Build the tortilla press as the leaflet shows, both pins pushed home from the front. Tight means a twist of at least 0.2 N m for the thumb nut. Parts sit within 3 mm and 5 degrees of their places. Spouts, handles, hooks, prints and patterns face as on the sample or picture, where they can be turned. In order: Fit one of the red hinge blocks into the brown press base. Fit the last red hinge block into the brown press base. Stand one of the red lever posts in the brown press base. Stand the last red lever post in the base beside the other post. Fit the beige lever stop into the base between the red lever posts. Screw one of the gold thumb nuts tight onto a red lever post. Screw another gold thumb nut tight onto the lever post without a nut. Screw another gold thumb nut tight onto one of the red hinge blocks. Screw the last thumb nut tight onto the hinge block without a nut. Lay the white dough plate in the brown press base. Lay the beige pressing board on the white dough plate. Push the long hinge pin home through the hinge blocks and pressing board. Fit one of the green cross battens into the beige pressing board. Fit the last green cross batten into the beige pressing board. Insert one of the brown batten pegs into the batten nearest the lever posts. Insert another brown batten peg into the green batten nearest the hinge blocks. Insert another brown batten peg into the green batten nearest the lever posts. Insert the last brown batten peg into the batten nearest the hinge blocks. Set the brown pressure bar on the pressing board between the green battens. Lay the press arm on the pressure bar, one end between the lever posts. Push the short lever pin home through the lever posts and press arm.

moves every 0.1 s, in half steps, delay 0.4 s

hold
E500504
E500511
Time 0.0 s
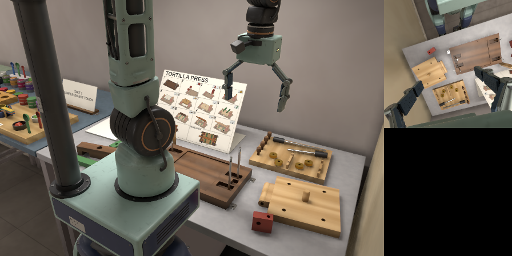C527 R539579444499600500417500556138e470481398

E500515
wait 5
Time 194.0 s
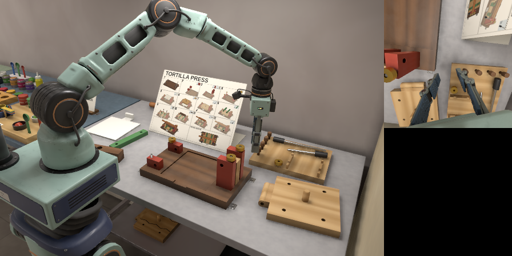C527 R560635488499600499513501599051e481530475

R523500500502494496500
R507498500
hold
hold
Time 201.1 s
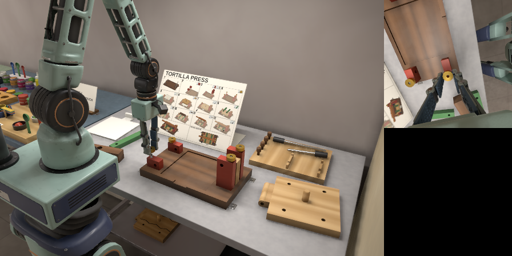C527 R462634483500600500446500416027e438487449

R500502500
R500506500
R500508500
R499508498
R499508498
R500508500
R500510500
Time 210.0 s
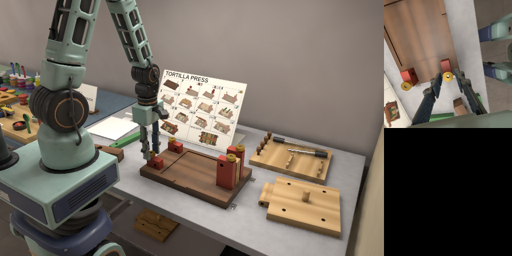C527 R463638483500600500446499416035e441489452

R500500500500602500500
R500500500500604500500
R501500502500604500500
R501500502500604500500
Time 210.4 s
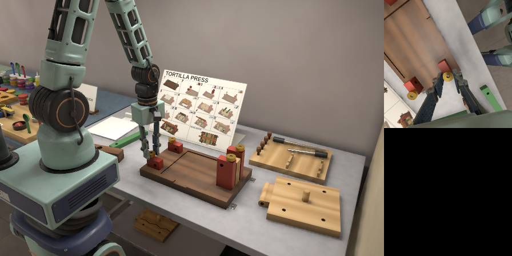C527 R462638483500600500415500448028e439489454

R501500502500604500500
R503500501500604500500e477502519
R503500501500604500500
R503500501500604500500
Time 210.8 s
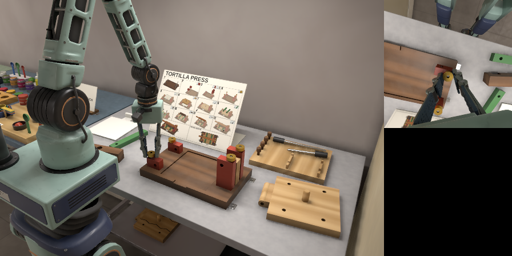C527 R462638483500600499403500523028e435489458

R503500501502606499500
R503500501502604499500
R502500499500604500500
R503500498500604500500
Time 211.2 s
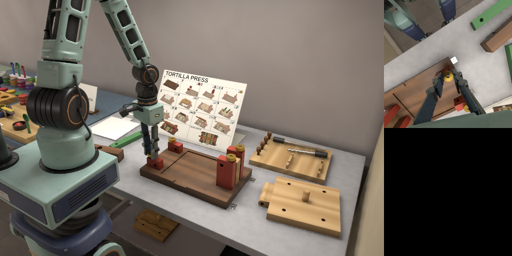C527 R462638483499600499457500590028e430490461

R503500498502604499500
R503500498501602497500
R503500498499604498500
R503500498500604500500e468512527
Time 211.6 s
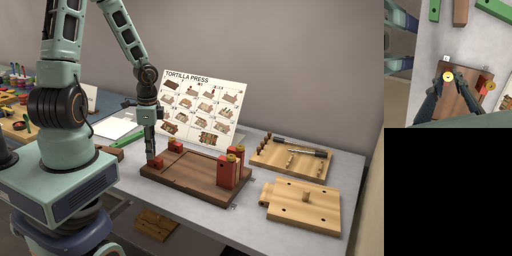C527 R462638483499600500525501597028e426491465

R503500498499604498500
R502500496499604498500
R502500496499604498500
R502500496499606498500
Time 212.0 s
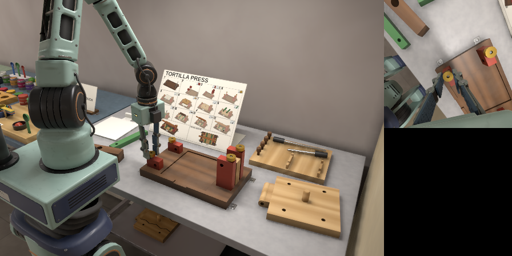C527 R462638483499600500586501551028e420493470

R501500497499606498500
R501500497499604498500
R501500497499596498500
R501500497500562500500
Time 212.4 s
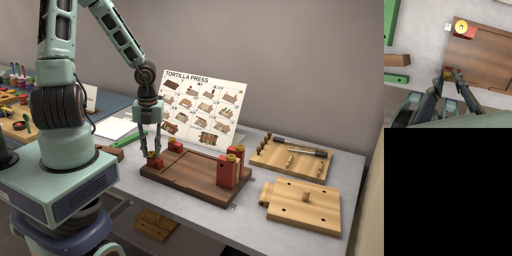C527 R462639483499600500594501465028e412497476

hold
hold
R501500497499496498510
R501500497497484499500
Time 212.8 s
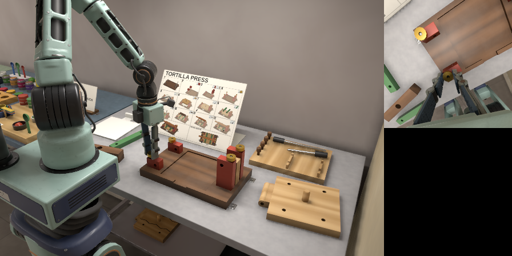C527 R462639483500600500553500415028e406501481

R501500497500448500500
R500500500500412500500
R500500500500396500500
R498500501500394500500
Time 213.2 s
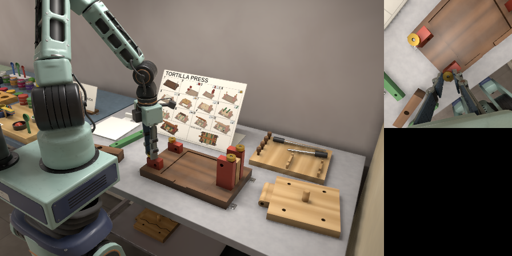C527 R463638483500600499556499417034e406501481

R500500500500394500500
R500500500500392500500
R500500500500392500500e527486479
R500500500499394498500
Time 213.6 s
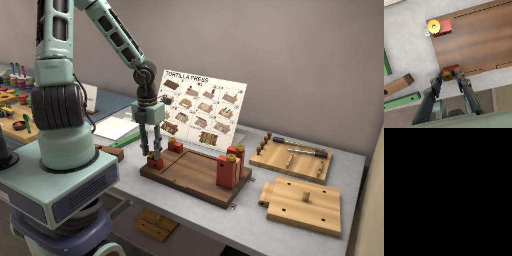C527 R462639483500600500597500476038e414496475

R500500500499392498500
R500500500500394500500
R500500500500394500500
R500500500500392500500
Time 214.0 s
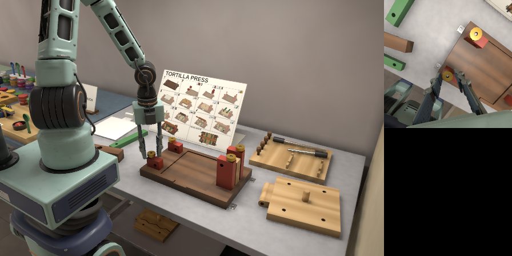C527 R463639483500600500589500545038e420493470

R500500500498394501500
R500498500498394501500
R500500500500394500500
R500500500500396500500
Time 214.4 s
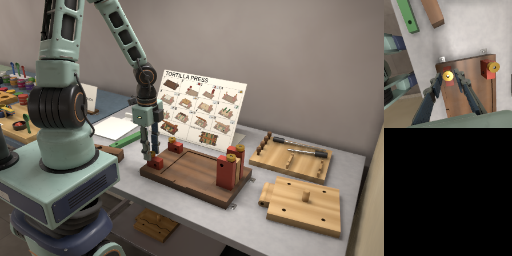C527 R462639483500600500517499599038e427490464

R500500500500396500500
R501500502500392500500
R500500500500394500500
R500500500500394500500
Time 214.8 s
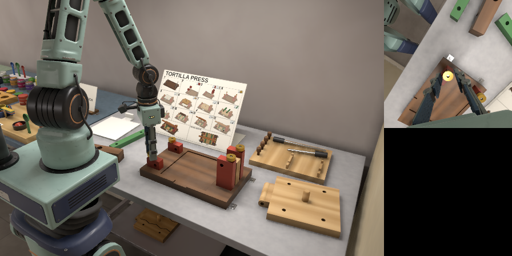C527 R462639483500600500449500586038e432489460

R499500498500392500500
R500500500500392500500
R500500500500394500500
R500500500500394500500
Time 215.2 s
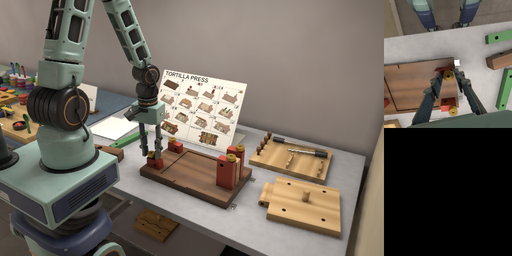C527 R463639483499600500402499522038e437489457

R500500500500394500500e511500491
R498500501500400500500
R498500501500440500500
hold
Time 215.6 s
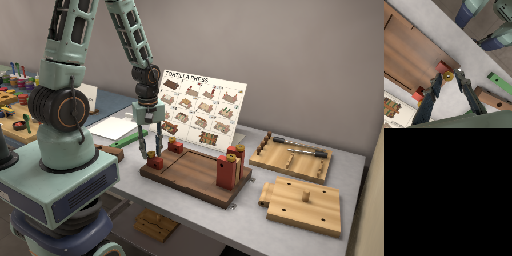C527 R463639483499600500417499444038e441489453

R500500500500498500500
hold
R500500500500502500481
R500500500500504500500
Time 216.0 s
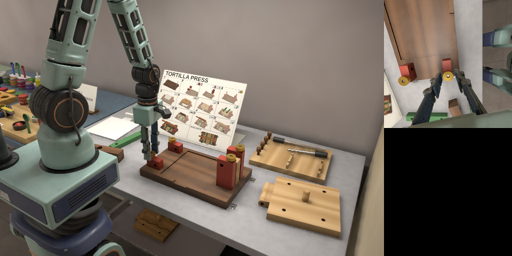C527 R463639483499600499462499407038e442489452

R500500500500514500500
R500500500500550500500
R500500500500584500500
R500500500500600500500
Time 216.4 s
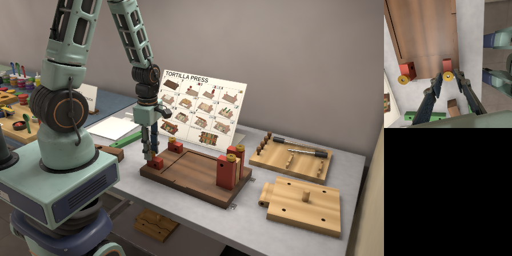C527 R462639483499600499460499408029e442489452

R500500500500602500500
R500500500500602500500
R500500500500602500500
R500500500500604500500
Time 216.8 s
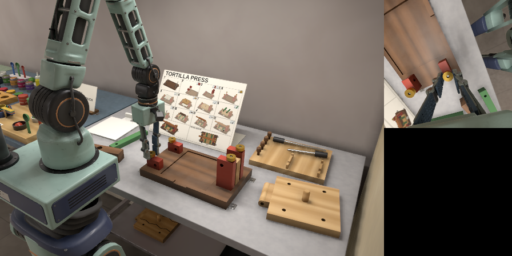C527 R462639483499600500413499450028e440489454

R502500499500602500500
R502500499500602500500
R502500499500602500500
R502500499500602500500
